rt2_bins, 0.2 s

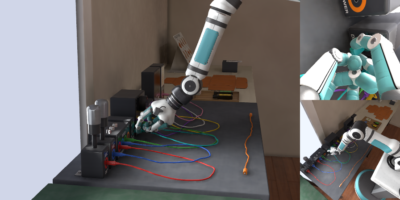R 746 107 36, 70 3 -71, 29 -93 24, 17, tips 0 13 125, 18 -11 145, 8 16 144, 15 -11 104, 22 8 81. Base. Camera 407 1730 519, 18 -96 -21, -98 -19 0

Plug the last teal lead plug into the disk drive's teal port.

0 128 128 128 128 127 129 211 128 128 128 128 128 128 128 128 128 128 128 128 128 128 128 128 128 128
